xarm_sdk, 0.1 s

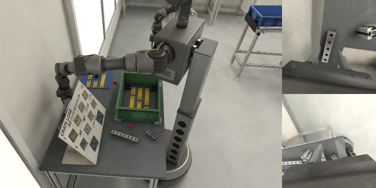R 390 -479 110, 0 0 -100, -91 -42 0, 41. L 616 419 54, 0 0 -100, -92 -38 0, 53. Base. Camera -244 1081 1096, 31 -66 -68, -88 -47 5
right.set_servo_cartesian([390.1, -479.0, 110.4, -179.9, 0.0, -65.1])
right.set_gripper_position(320)
left.set_servo_cartesian([615.9, 419.1, 54.4, -180.0, 0.2, -67.5])
left.set_gripper_position(413)
base.move(0.0, 0.0, 0.0)

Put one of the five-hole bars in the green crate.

right.set_servo_cartesian([390.0, -479.1, 110.2, -179.9, 0.0, -65.0])
left.set_servo_cartesian([615.9, 419.2, 54.0, -180.0, 0.2, -67.8])
